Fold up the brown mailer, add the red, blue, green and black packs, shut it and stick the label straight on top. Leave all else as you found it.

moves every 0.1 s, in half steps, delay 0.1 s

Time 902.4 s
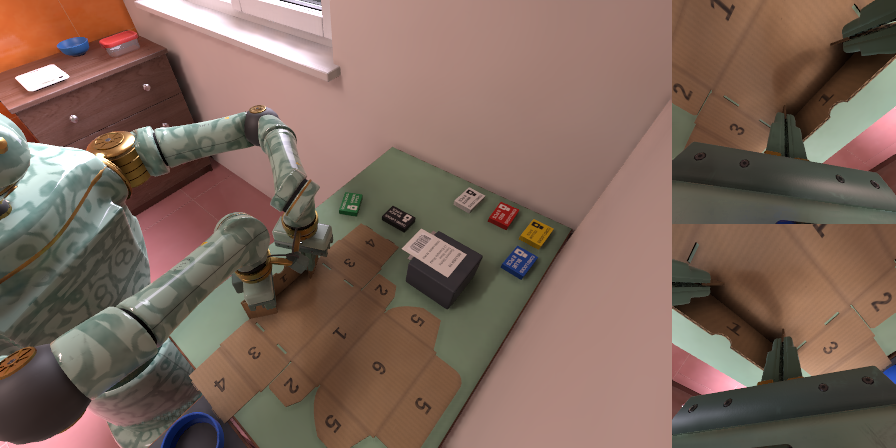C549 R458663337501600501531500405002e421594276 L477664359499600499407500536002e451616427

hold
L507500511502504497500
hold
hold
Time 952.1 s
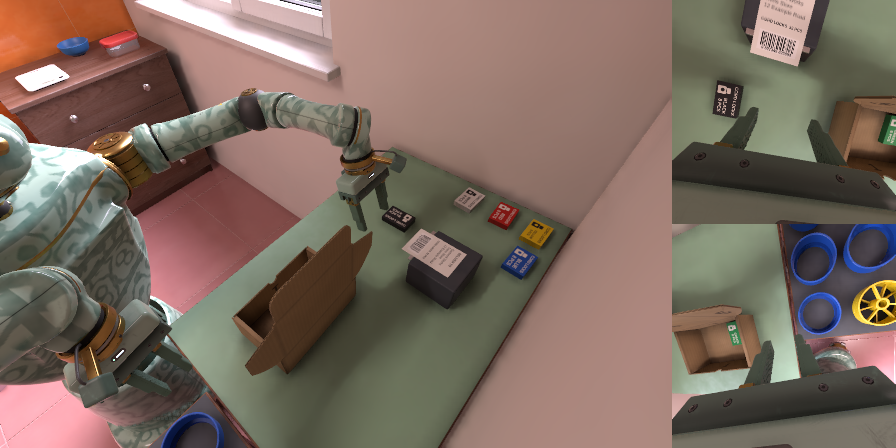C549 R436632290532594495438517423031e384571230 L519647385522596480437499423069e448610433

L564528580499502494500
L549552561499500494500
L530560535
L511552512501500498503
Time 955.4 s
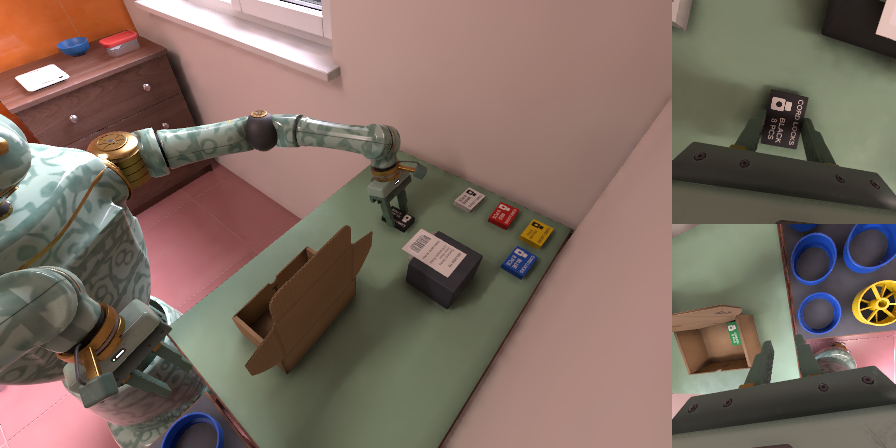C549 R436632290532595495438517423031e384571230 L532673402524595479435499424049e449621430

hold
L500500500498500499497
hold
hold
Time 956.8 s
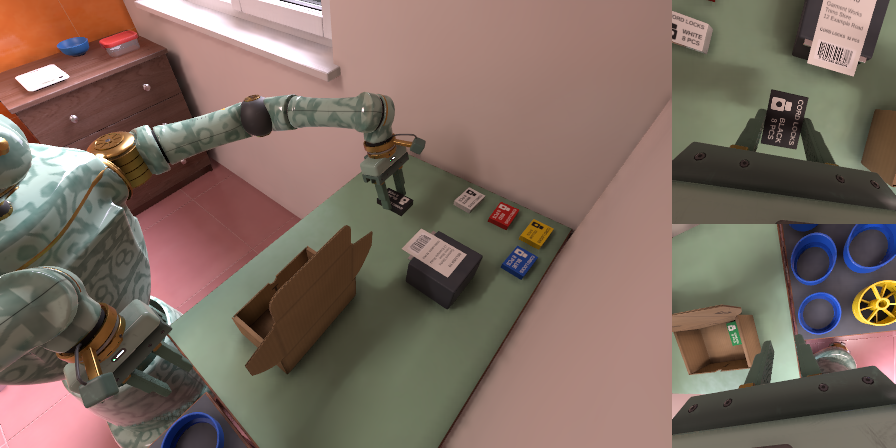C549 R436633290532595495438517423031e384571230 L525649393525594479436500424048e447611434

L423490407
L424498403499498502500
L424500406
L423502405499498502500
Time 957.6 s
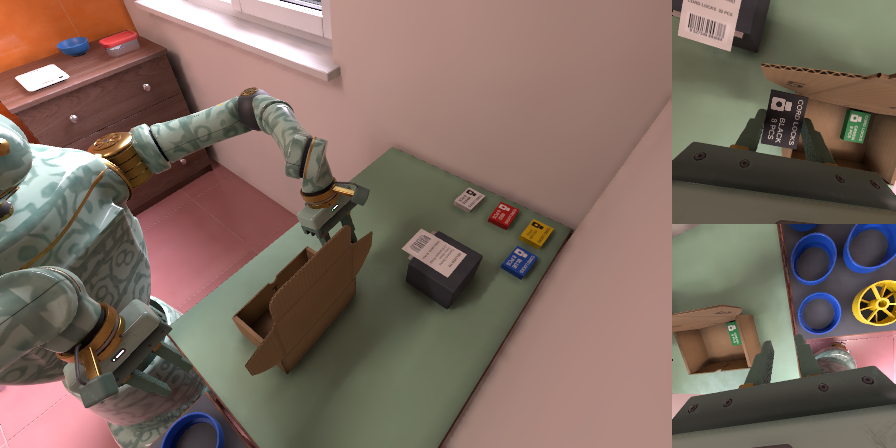C549 R436632290532595495438517423031e384571230 L495648353525595480438500421048e450606429

L424500406
L424502406
L427500410500498500500
L431500414
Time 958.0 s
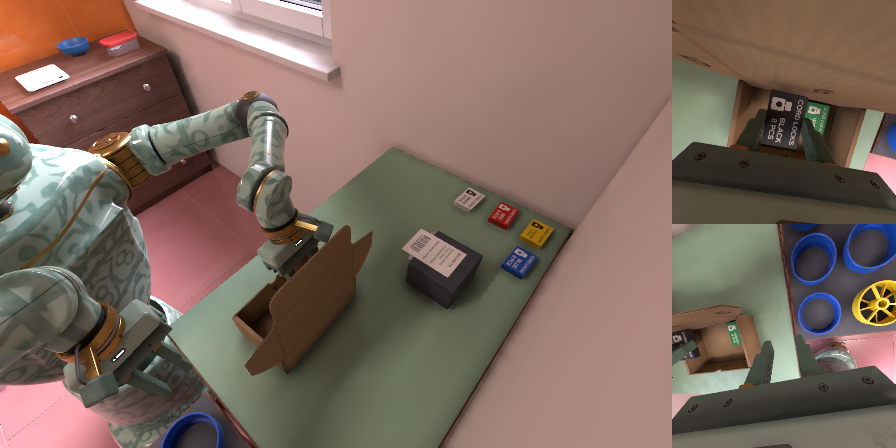C549 R436633290532595495438517423031e384571230 L479648334525595481439500421048e453602415

L445506430
L463518453
L480518478
L493510493
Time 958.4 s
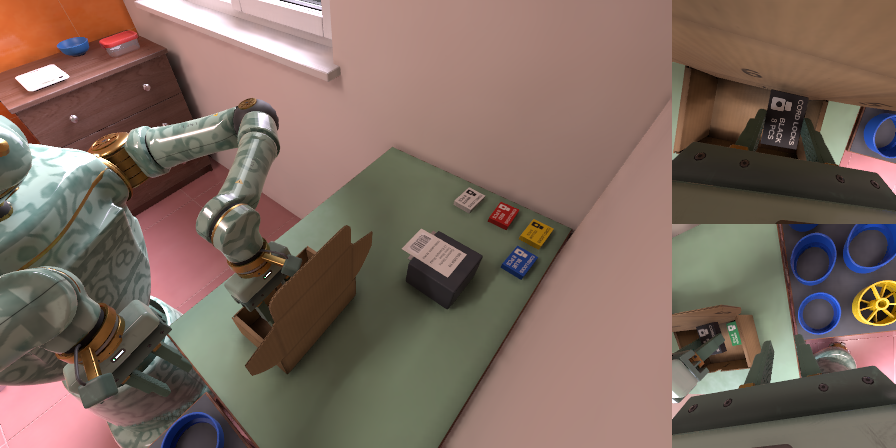C549 R436633290532595495438517423031e384571230 L471651323526595481439500420048e454601406

hold
hold
hold
L500526500
L500554500
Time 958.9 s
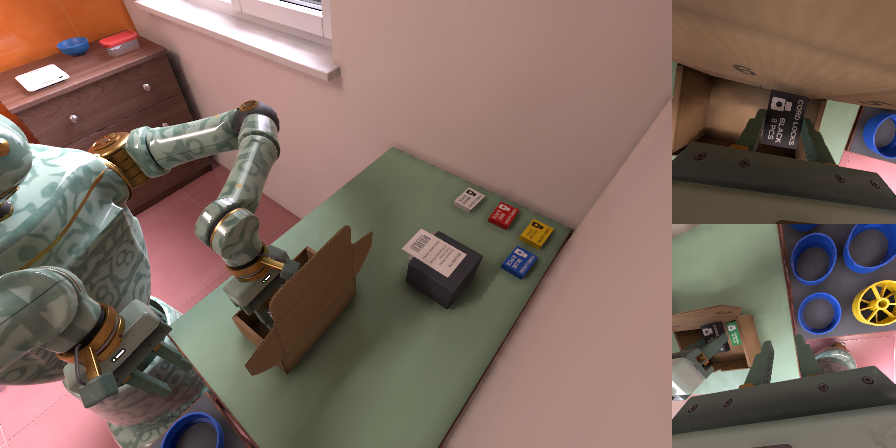C549 R436632290532595495438517423031e384571230 L471651323526595480439500421048e455602406

L500568500
L500564500
L497550501
L497534501498500499510
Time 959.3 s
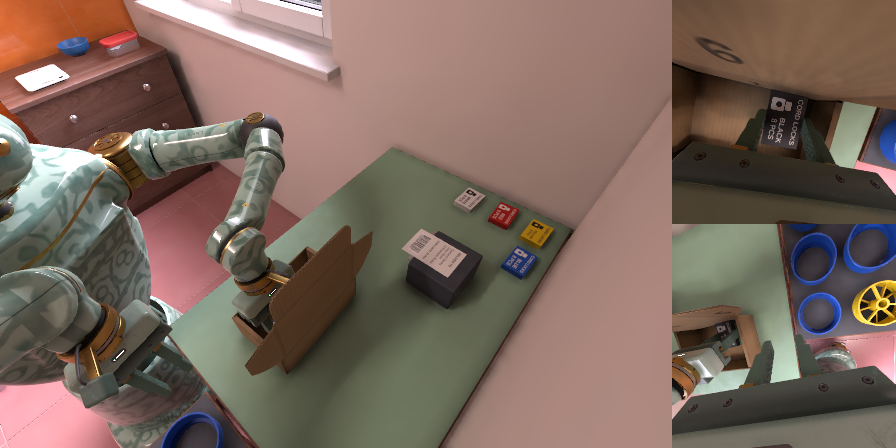C549 R436632290532595495438517423031e384571230 L471665323525595481439500421048e456610405

L497518501
hold
hold
hold
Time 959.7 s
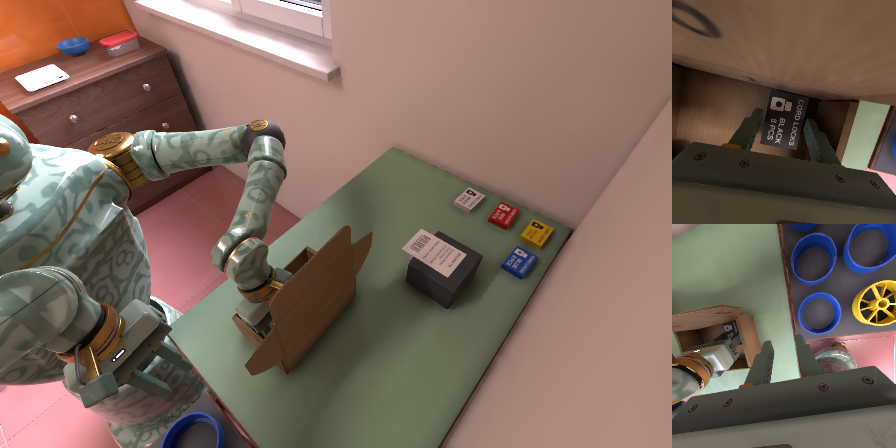C549 R436632290532595495438517423031e384571230 L471669323526595480439500421058e456612406

hold
R498496499499496502500 L500474500
R497490498496490502505 L499446502
R493486496496486502500 L496418507502498501500
R493484496493484503503 L490404515502496501500
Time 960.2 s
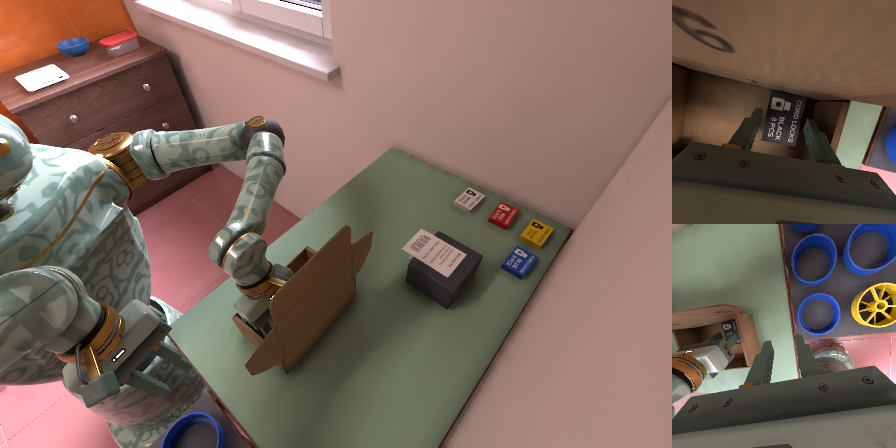C549 R436631289531595495442515420036e383571229 L471662323526595480439500420058e455606406

R494480494493480503500 L477402533501490503500
R493478493491478504505 L463412555501482503496
R491478492491478504500 L452424574502476504500
R491478492491476504503 L445432584504474505500
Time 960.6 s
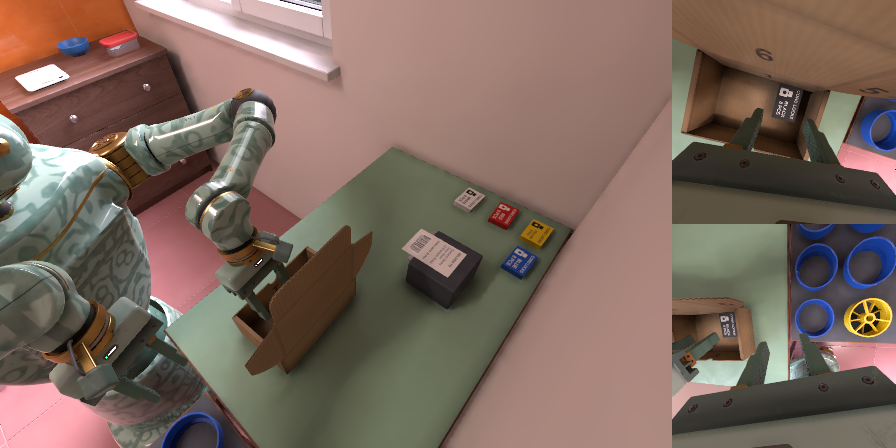C549 R434628288530595495453509412044e381569229 L465642331526595483447499415054e451591415

R493478493492478505500e496502495 L443438587504474505500
R494480494492480505500e503508495 L444440586504472505496
R495484497493484503500e502504497 L448444580504474505500
R495486497493486503504 L452448574504476505500
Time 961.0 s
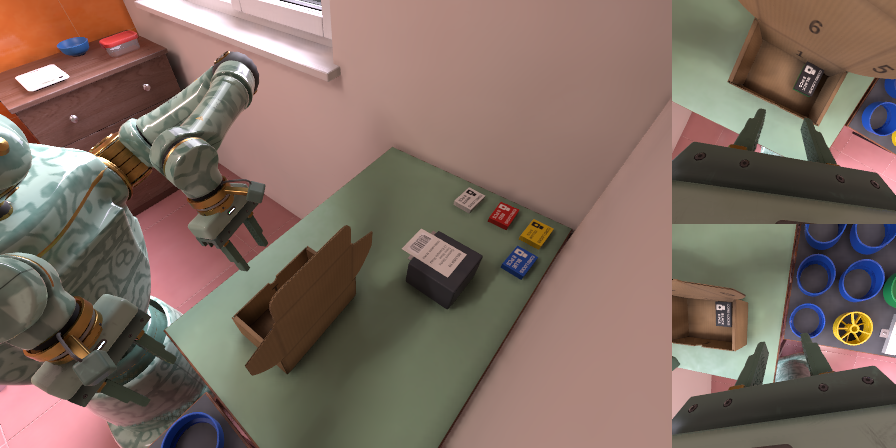C549 R433624287528596494467503406047e380570228 L454629348526596489464499407050e441580428

R495488497494488501500 L461458558502480504500
R495492497496490502500 L472472541502486504500
L486486522
L495494508502498501500
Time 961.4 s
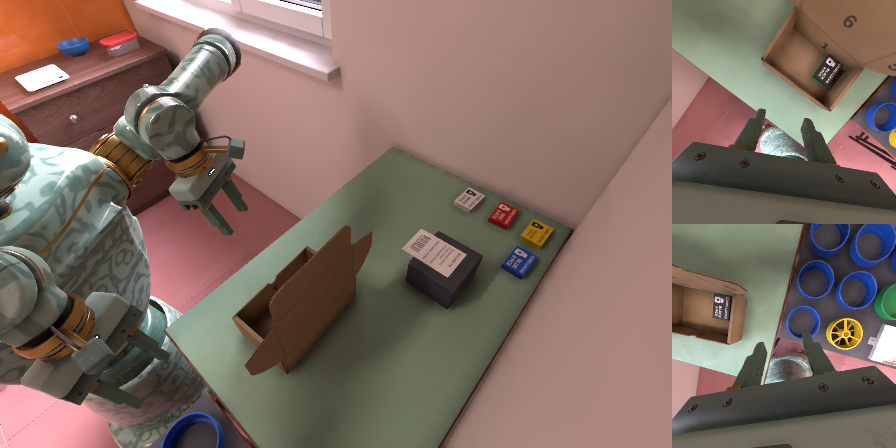C549 R432622286527596493475500403051e380569229 L447621359525597493475499403050e434575435

R500498500
hold
R500500500 L500502500
R500512500e511522493 L503512499e500504500
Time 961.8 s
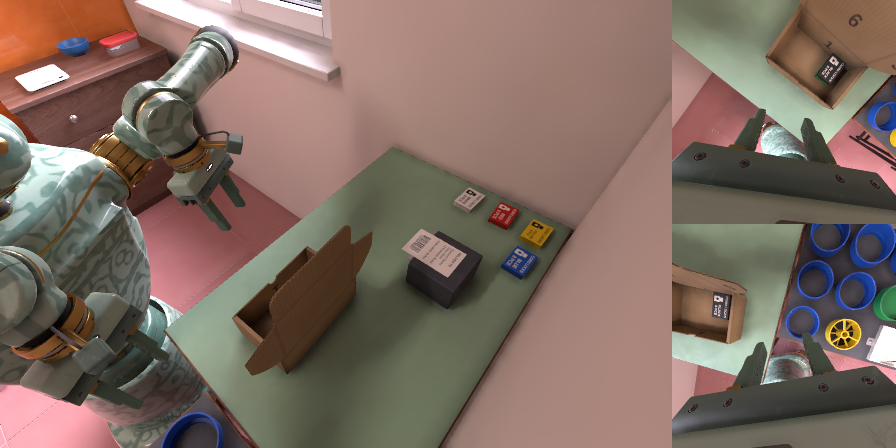C549 R432621286527596493475500403051e380569229 L447621360525597493476500403050e434575435

R503530499e525550487 L503530499e501514498
R504546498e531566484 L503546499501500503500e503524499
R503552499e531568484 L503552499e506530499
R497546501500500500500e527562486 L497546501e504530500
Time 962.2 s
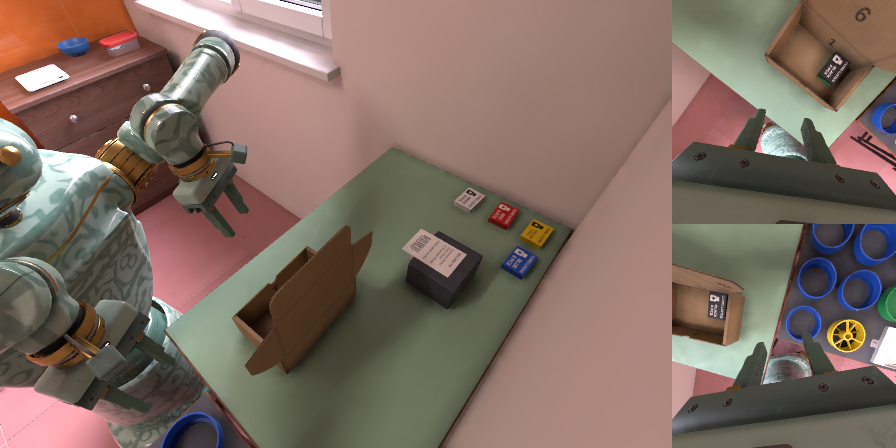C549 R433629286526596493475500403051e385581226 L448629359524597494476500403050e435579435

R494534501e524554489 L494534501e502528501
R494518501e518542494 L494518501499500497500e496520502
R494504501e509522496 L496504502
hold
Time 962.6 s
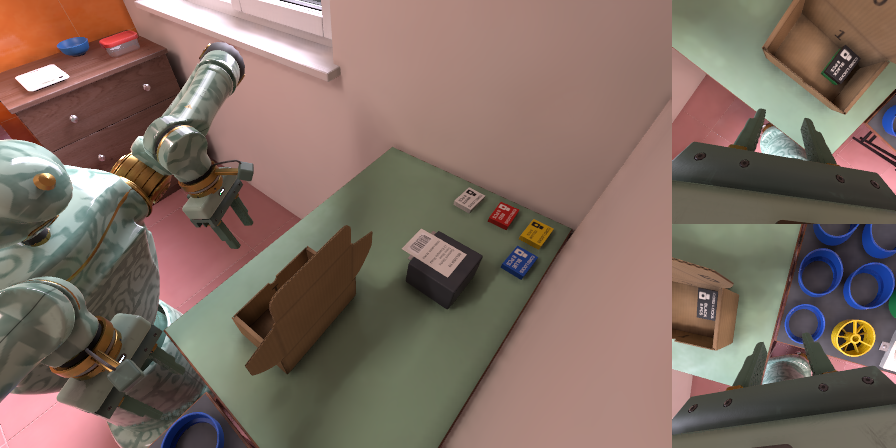C549 R433635286526596493475500403051e389589224 L447635360525597493475500403050e435584436

hold
R499502502500500500500
hold
B501502498
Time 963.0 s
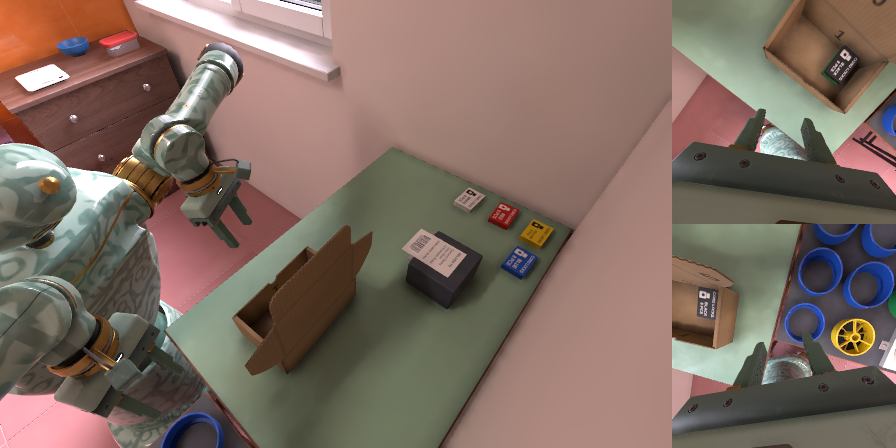C549 R432635286527596493475500403051e389589224 L447635360525597493476500403050e434583436

B502509493
B504520484
B506531475
B508542466
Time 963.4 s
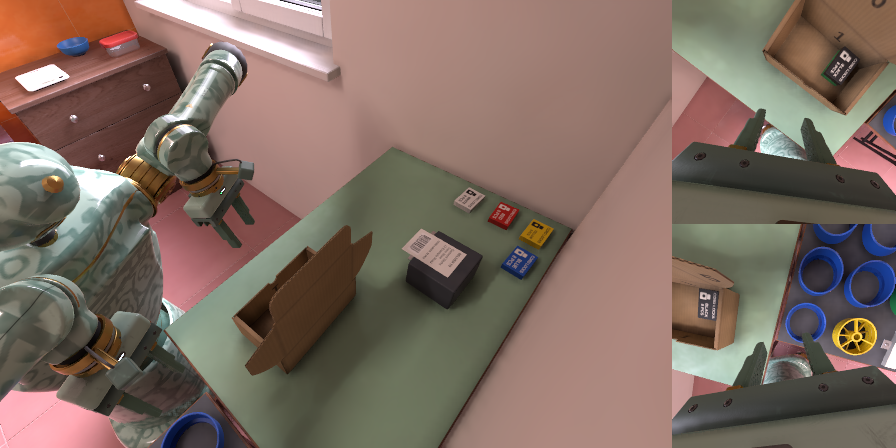C549 R433635287526596492472500404051e387589228 L450635361525597493473500404050e441583438

B510550459
B513558453
B514563449
B515566446
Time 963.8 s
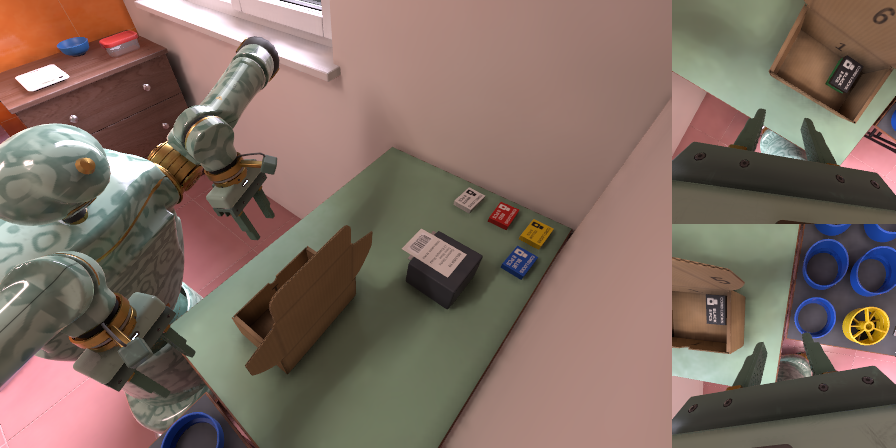C549 R435635295525596489461500408051e383589242 L461635366524597490461500408050e463583443

B515567444
B516568444
B515565447
B513560451
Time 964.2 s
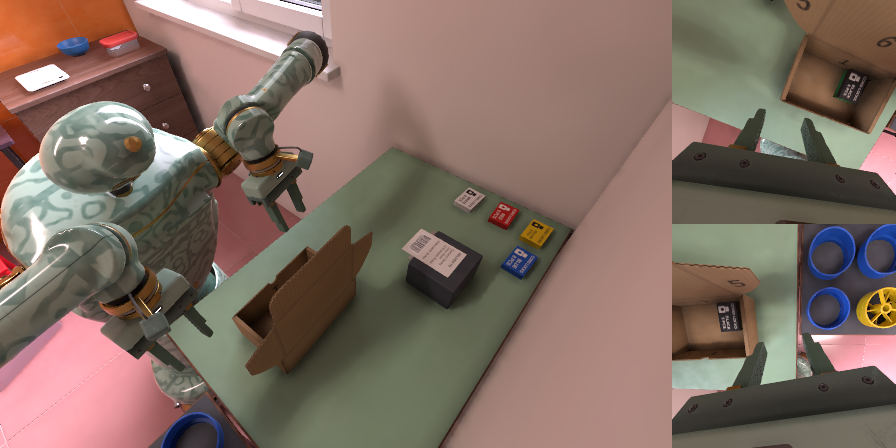C549 R440635303523596485447500415051e379589260 L476635369522597486447500415050e491583445

B511554456
B510546463
B508537470
B505526479
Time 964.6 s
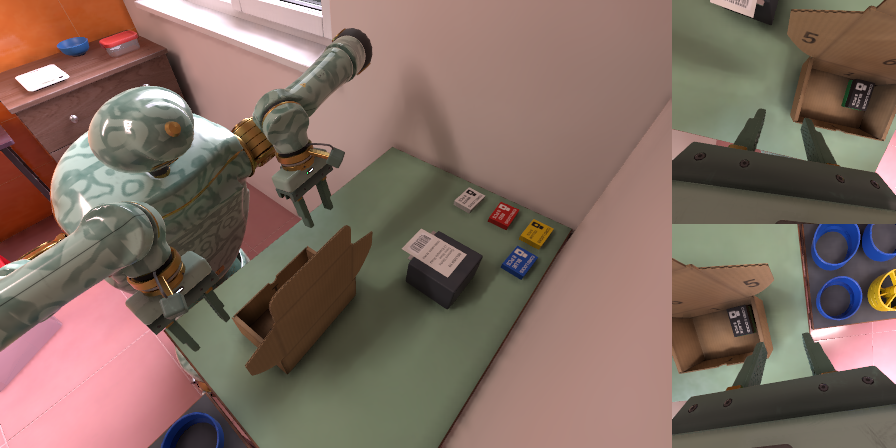C549 R444635310521596482437500423051e379589273 L488635370520597483437499422050e510584444

B502515488
hold
hold
hold
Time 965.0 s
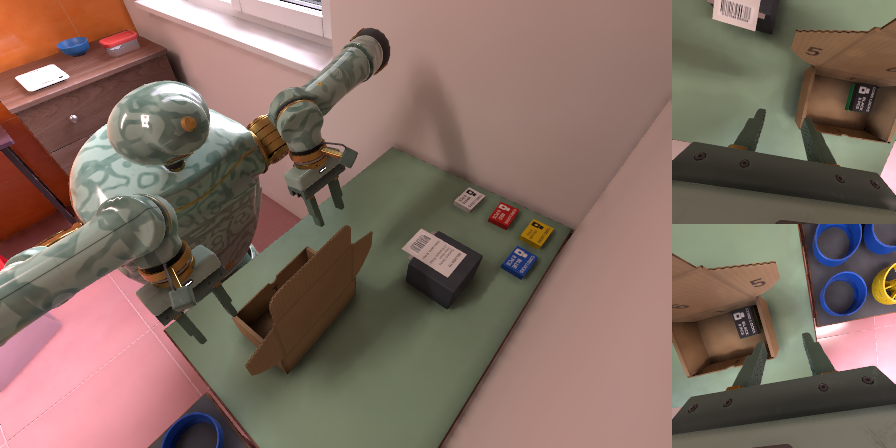C549 R445635311521596482434500425051e378589275 L491635371519597483435499424050e514584444

hold
hold
R489496476505500496497 L515508514500484500500e509514508
R476492447510498492500 L534516528499464497500e517530515
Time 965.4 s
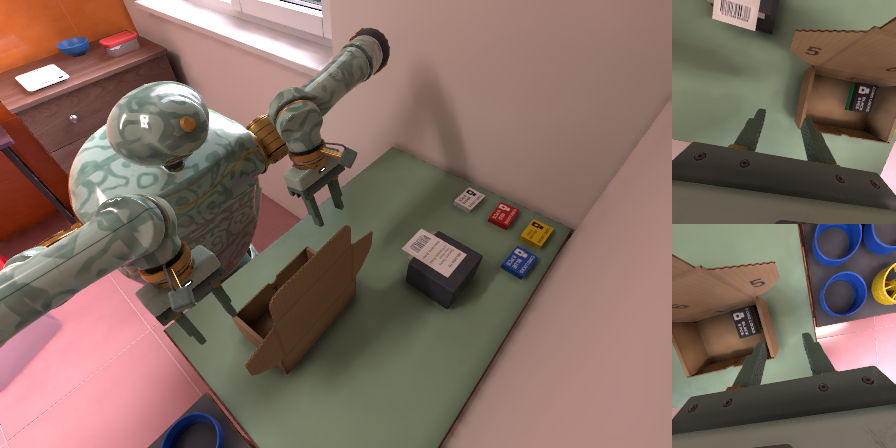C549 R445635311521596482435500424051e376590274 L491635371519597483435500424050e514584444

R465488424515496491497 L552526542498446496500e522544525
R462486417516496489500 L565532550498434496500e521550534
R468486426514498490497 L584532557499426497500e513544543
R476492445509498494500 L599532557500424496503
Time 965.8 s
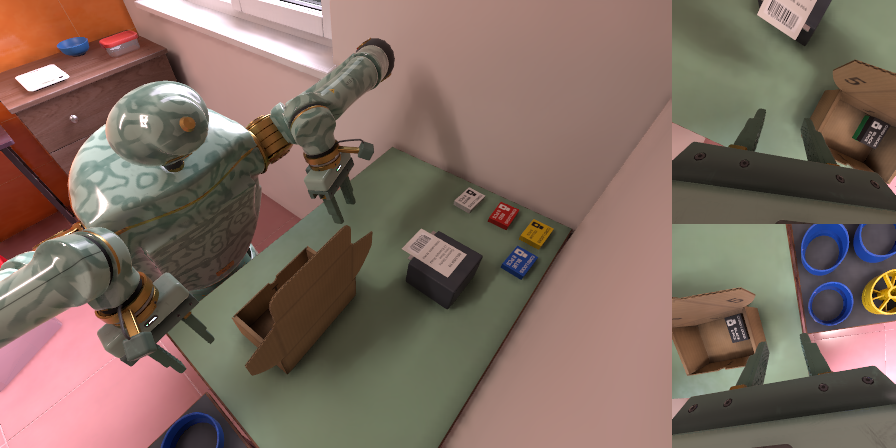C549 R438633295529596493437514424042e357600270 L503641380526596491471499404050e519594451

R486494470504498498497 L609526552500430496500
R494498491503500499500 L616520544500438496503
R500498500500502500497 L622512536500448496500
L624508528502456497503
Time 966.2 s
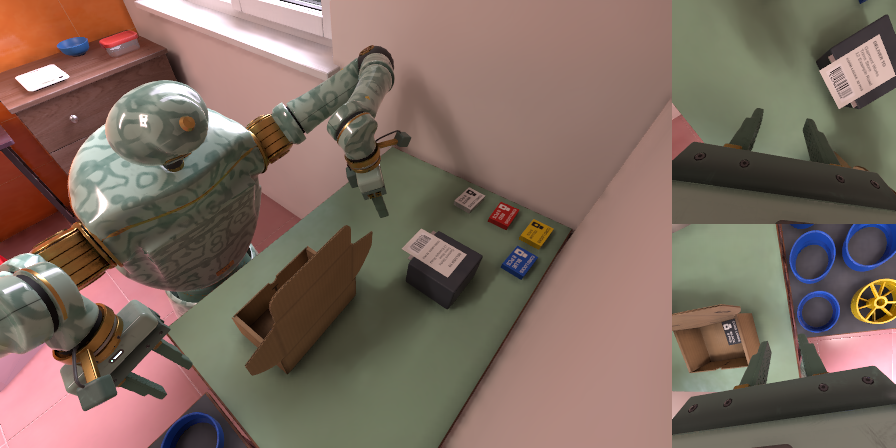C549 R435632290531595497438518424036e354602270 L526646389528596505518500402056e519600458

R500498500500500500497 L624502523502462497500
L626500522500466496504
L625500519500466496500
R499500502 L626500517499466497503
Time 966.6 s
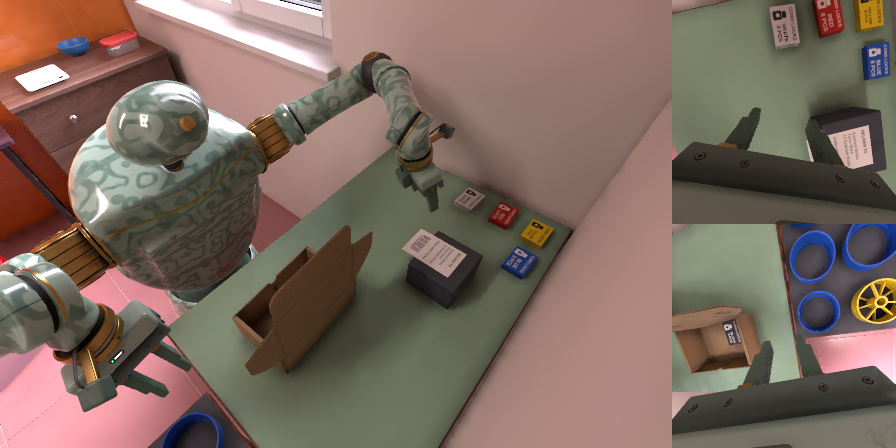C549 R435632290531595497438518424033e354602270 L552647394527595514544500410063e521603456

L626500517499468497500
L626500517500468496503
R499498502500500500497 L623500518502468497500
L620502516502470497500
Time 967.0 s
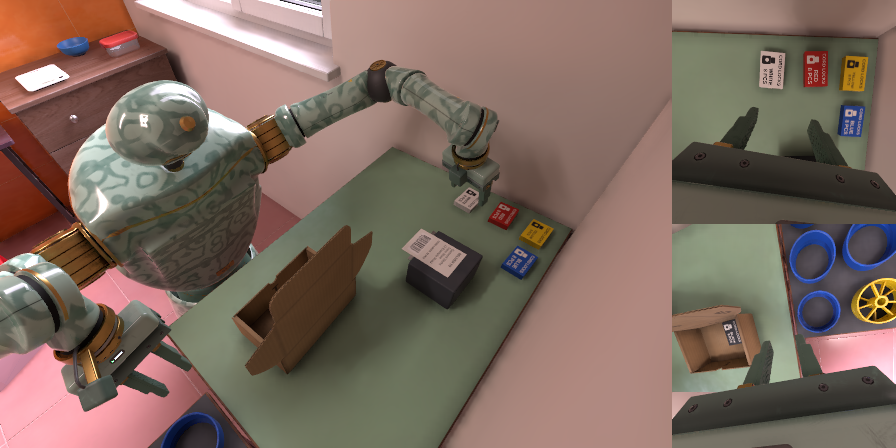C549 R436632290531595497438518424031e354602270 L578648398523595521564501423070e524604443

L603524512500474496500
L584548510500478496500
L549558505
L521554501499496497503
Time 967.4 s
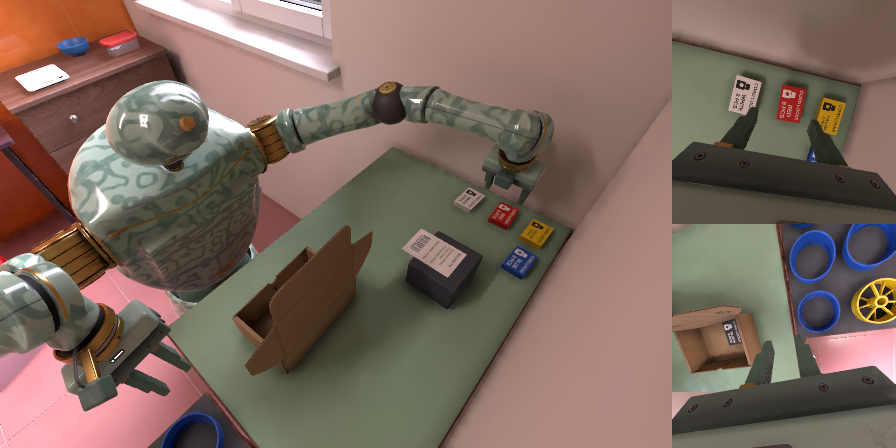C549 R436632290531595497438518424030e354602270 L597655401519595525577501437069e527611427

R497498501 L504530500
L500510500
hold
L500498500
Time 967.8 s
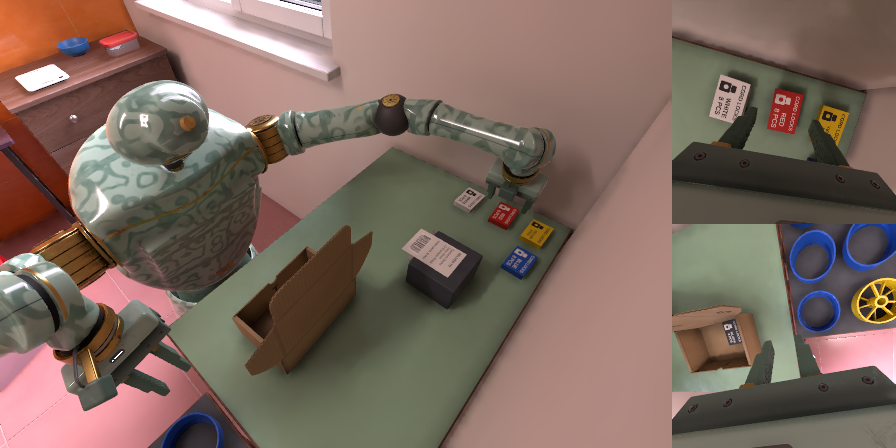C549 R435632290531595497438518424030e354602270 L599661401520595525578500437072e528613428

hold
hold
hold
L505518503
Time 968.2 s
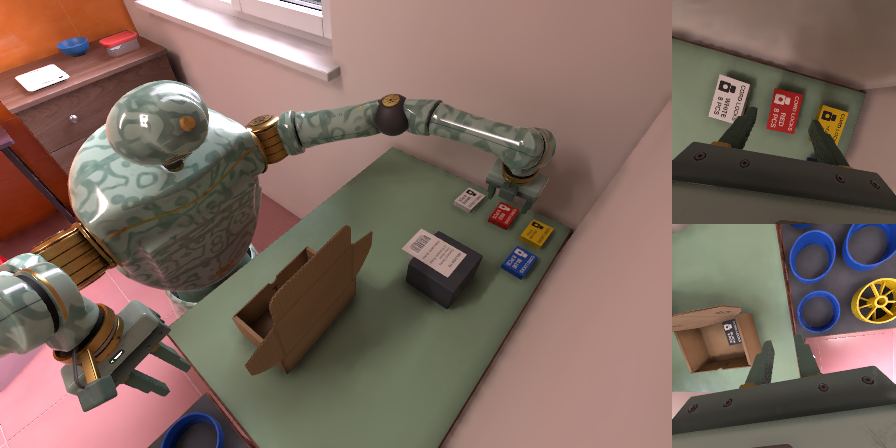C549 R435632290531595497438518424030e354602270 L599661401520595525578500437072e528613428

L510536506500500500497
L509546508
L506540506
L502536504498500499497
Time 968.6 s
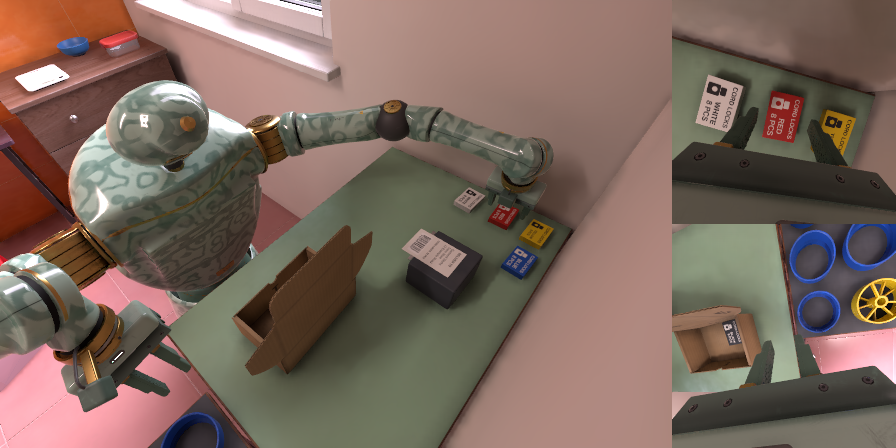C549 R435632290531595497438518424030e354602270 L600669402520595525578500437069e528617427

L500530500
L500518500500500500497
hold
L499498502
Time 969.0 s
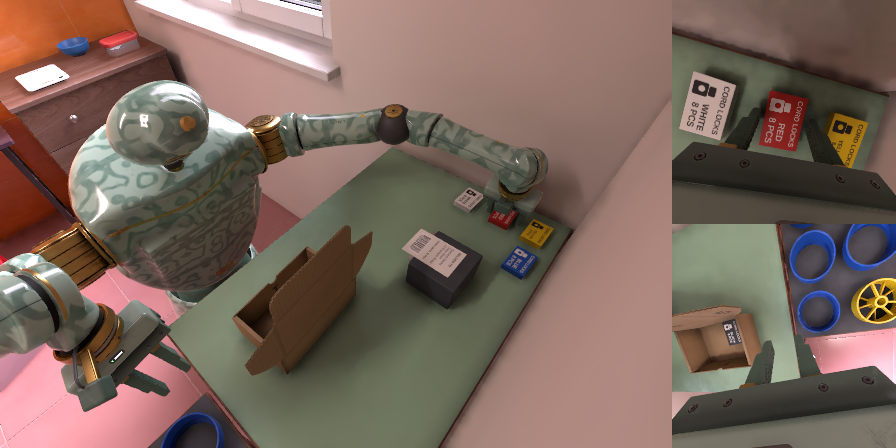C549 R435632290531595497438518424030e354602270 L601673402520595525578500437064e529619427

L497498501500500500497
hold
L499498502500500500497
hold
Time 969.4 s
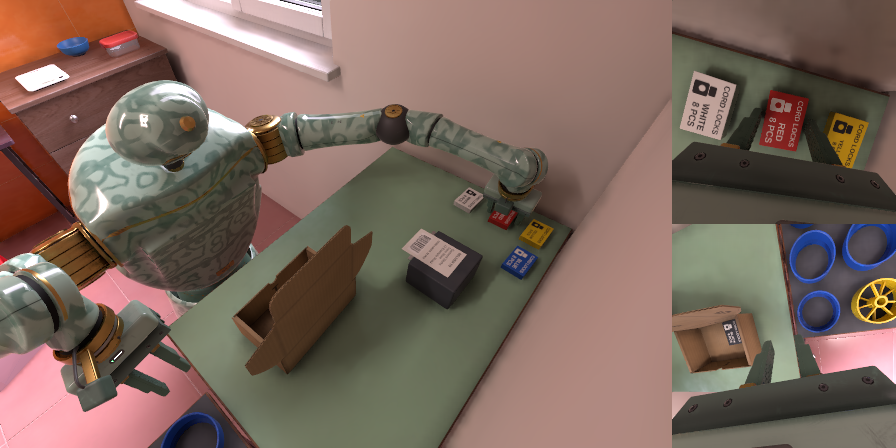C549 R435632290531595497438518424030e354602270 L601673402520595525578500437058e529619427

L499498502500500500497
hold
L500498500500500500497
hold
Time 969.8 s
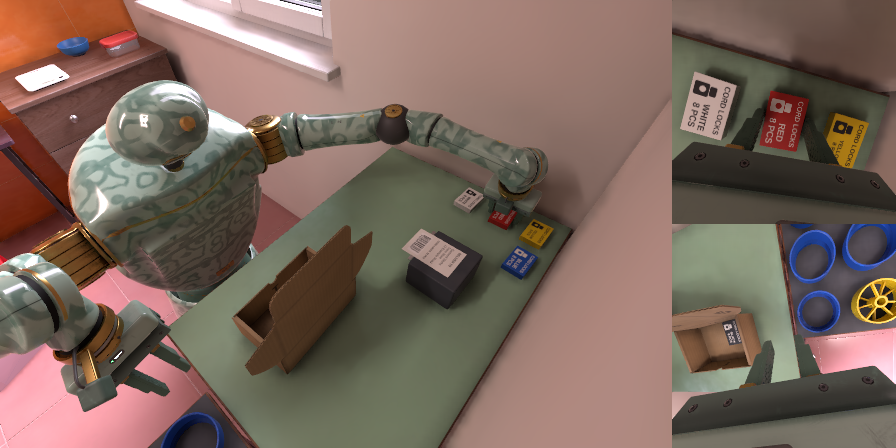C549 R435632290531595497438518424030e354602270 L601673402520595525578500437052e529619427

L498498499500500500497
hold
L499498502500500500497
hold
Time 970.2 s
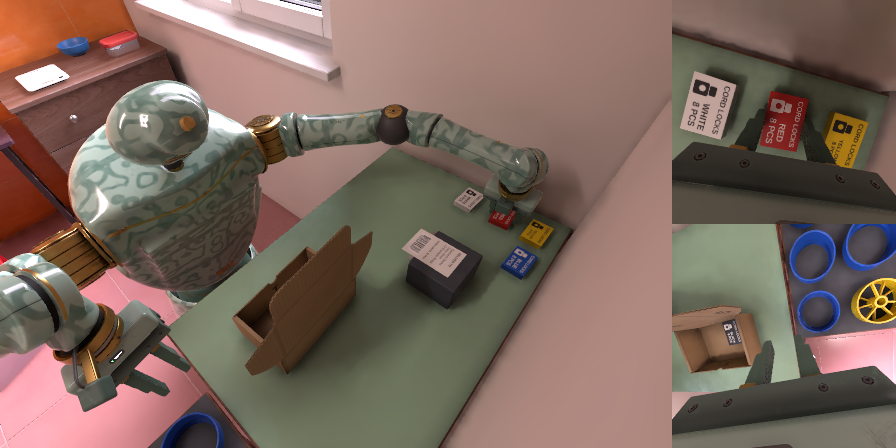C549 R435632290531595497438518424030e354602270 L601673402520595525578500437049e529619427

L499498502500500500497
L498498499500500500497
hold
L499500502498500499497
L499500502
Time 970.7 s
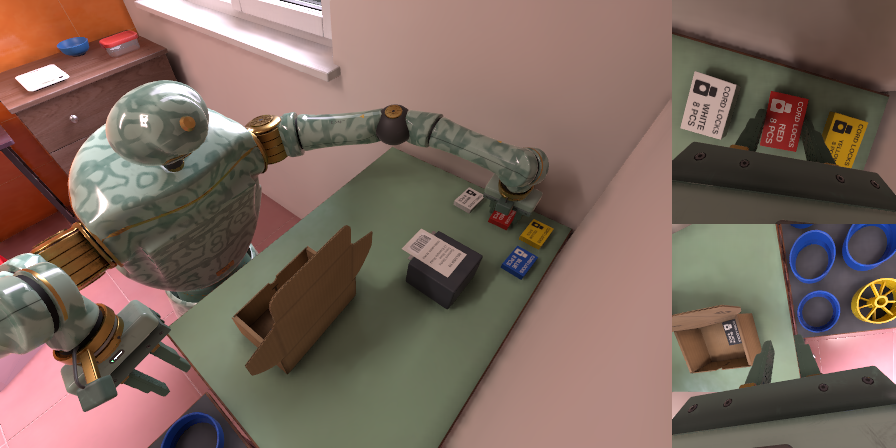C549 R435632290531595497438518424030e354602270 L601673402520595525578500437048e529619427

hold
L500494500
L500472500
L499444502
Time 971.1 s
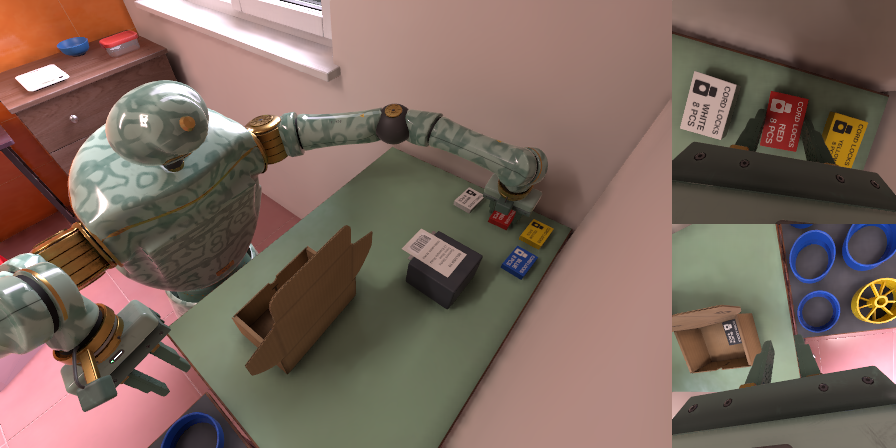C549 R435632290531595497438518424030e354602270 L601672402520595525578500437048e528618428

L493414500501502498500
L480398497501506498500
L450406493500512500500e490446546
L419428490500520500500e485448580
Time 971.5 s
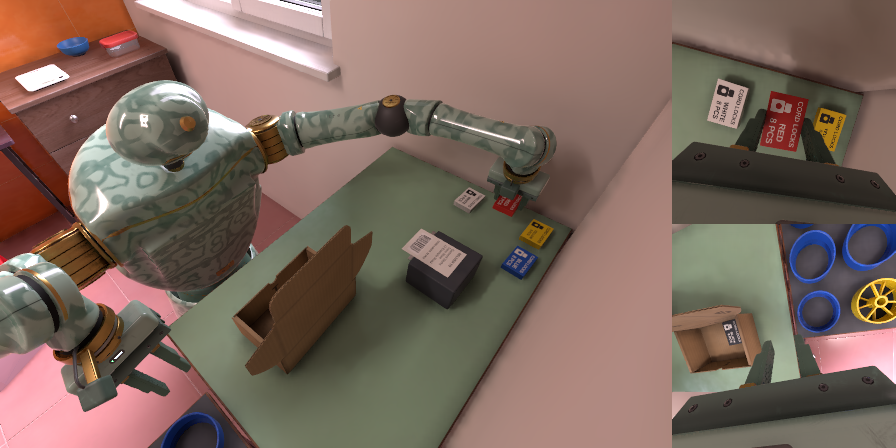C549 R435632290531595497438518424030e354602270 L598655401522594524576499435048e527609432

L394460488502526501500
L382484485502530501500
L377498485501530503500
L378500483501530503500
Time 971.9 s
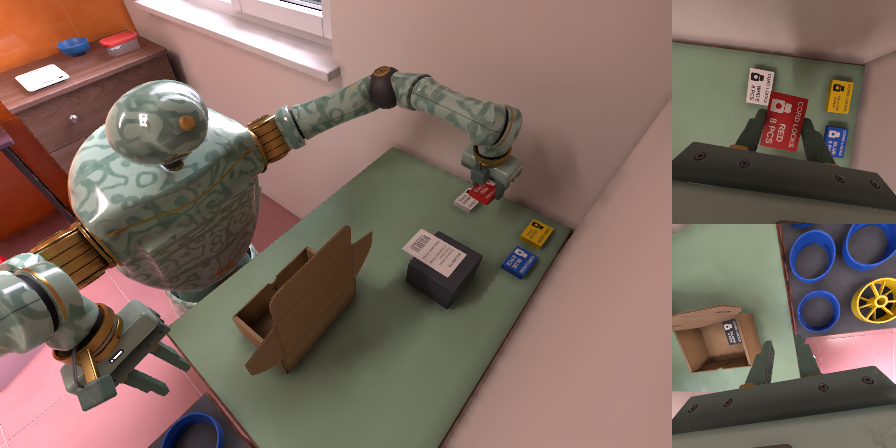C549 R435632290531595497438518424030e354602270 L577648398527594520562499421048e523604450

L378500483501530503500
L376502484501530503500
L377502482501530503500
L377502482501530503500
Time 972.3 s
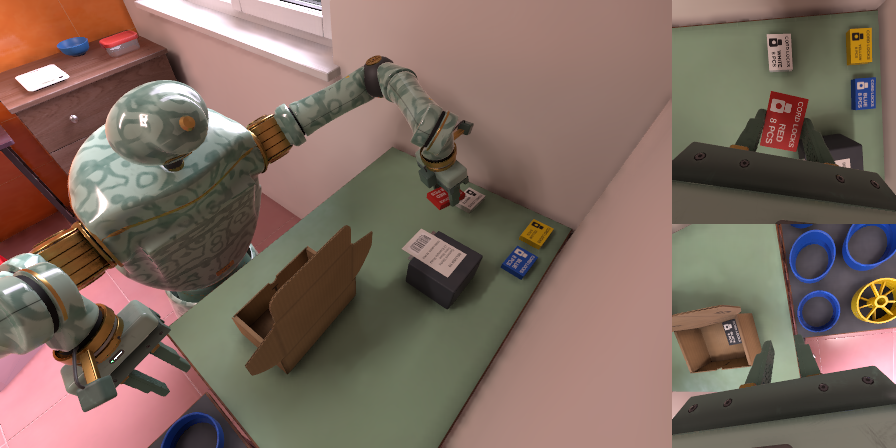C549 R435632290531595497438518424030e354602270 L552648395531594514543500410048e520603458

L377502478501532503500
L379502474501532503500
L382502462501536503500
L385502450501540503500
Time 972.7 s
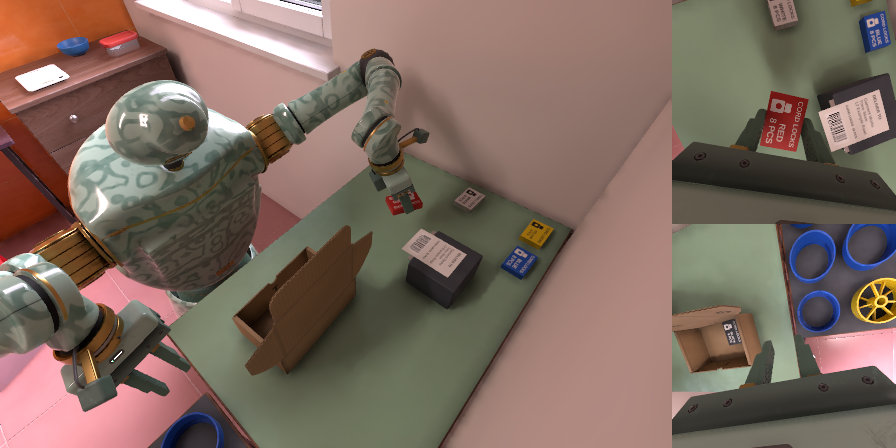C549 R435632290531595497438518424030e354602270 L527648389533594507522500402048e519598456

L393502433500544504500
L403502421500546504500
L413502408501550503500
L423502400501552503500e504492392
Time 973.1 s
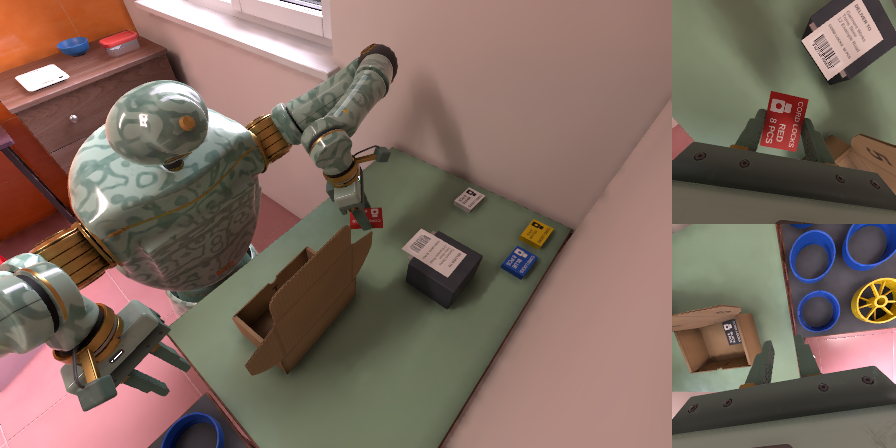C549 R435632290531595497438518424030e354602270 L507648375533594497490500400048e519591439

L427502393499552502500
L431502391498550503500
L435502396498550503500
L442504407499544502500
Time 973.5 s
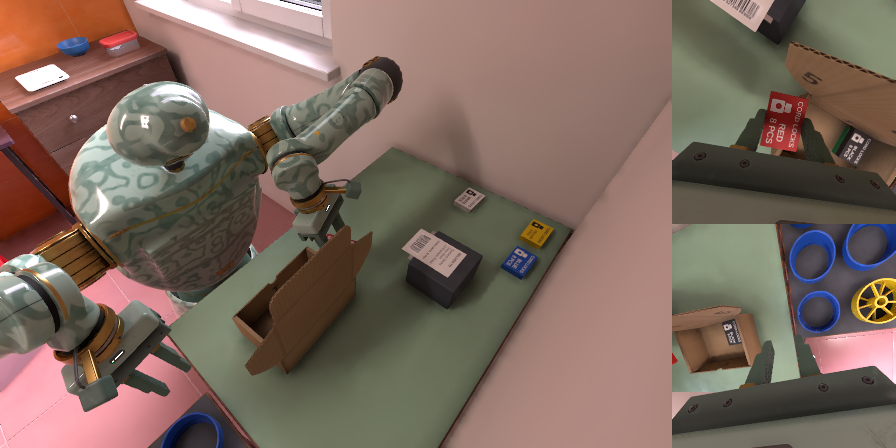C549 R435632290531595497438518424030e354602270 L492648353530594486456501410048e518591417

L457514433499532502500
L473520457499520502500e503530457
L487516480499510502500
hold
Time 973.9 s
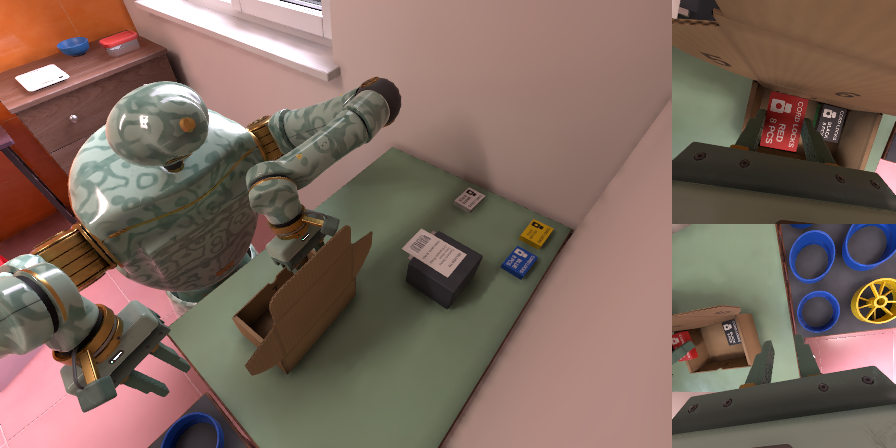C549 R435632290531595497438518424030e354602270 L485651341526595481439501421048e517596406

hold
L499498502497500501500
hold
hold
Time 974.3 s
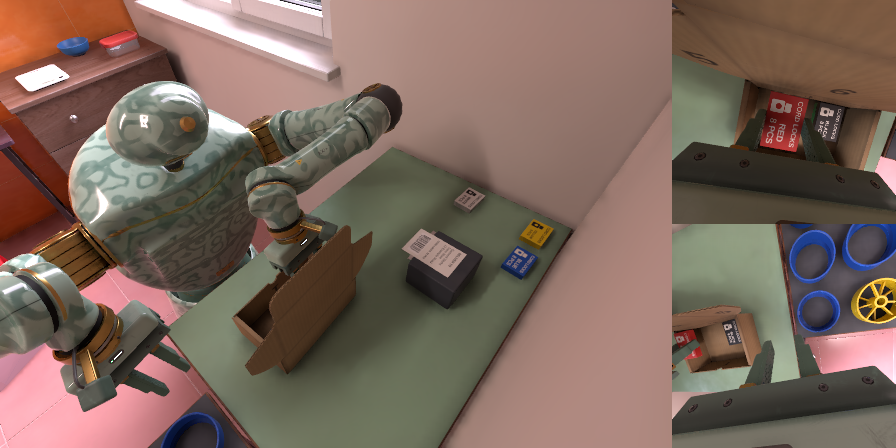C549 R435632290531595497438518424030e354602270 L485651341526594479438500421048e518596407

L499522502
L499544502
L499564502
L501570503
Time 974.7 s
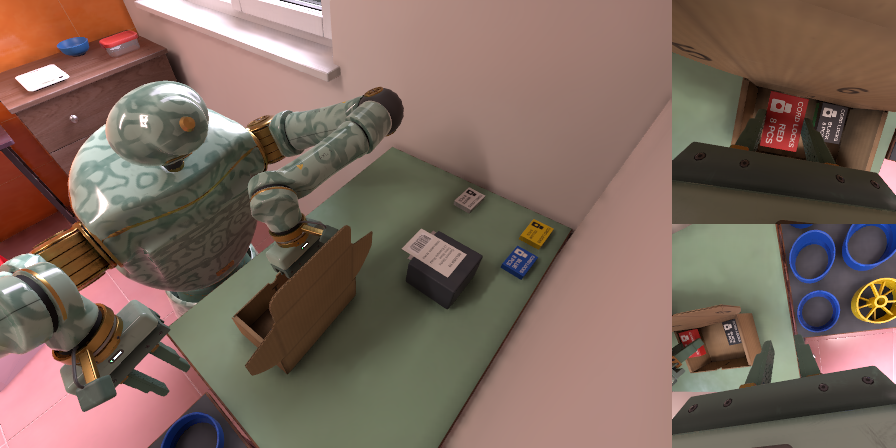C549 R435632290531595497438518424030e354602270 L485657341526594479438500421048e519601405

L499564502
L499550502
L499536502
L499526502500500500510
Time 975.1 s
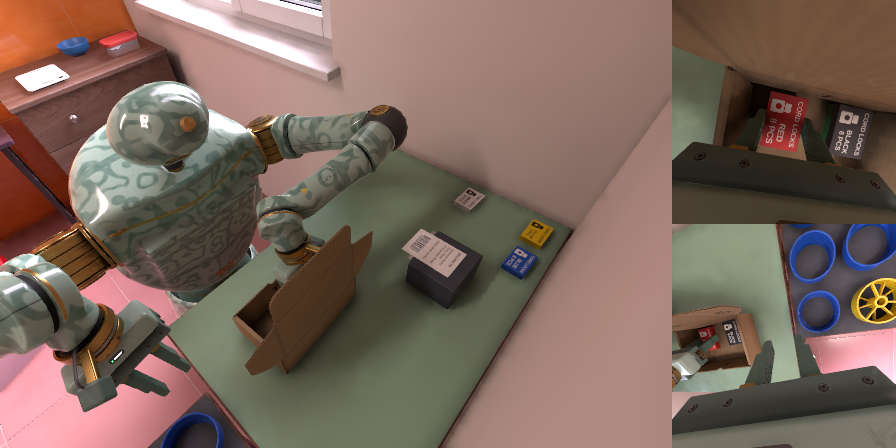C549 R435632290531595497438518424030e354602270 L485670341526594480438500421048e521608403

L499514502
hold
hold
hold
